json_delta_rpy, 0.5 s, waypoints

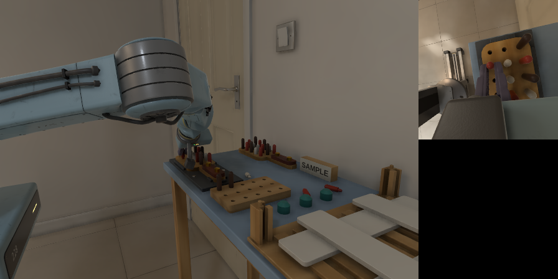R 581 235 50, -1 70 -71, 100 2 0, 10. Base. Camera 342 -554 278, 38 90 -23, 92 -40 -4

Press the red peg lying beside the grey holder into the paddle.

{"arm": {"position": {"x": -1.8, "y": 0.8, "z": -12.0}, "rotation": {"roll": -0.2, "pitch": 0.2, "yaw": 0.0}, "grip": 0.01}, "base": {"forward": 0.0, "left": -0.4, "turn_left": 0.0}}
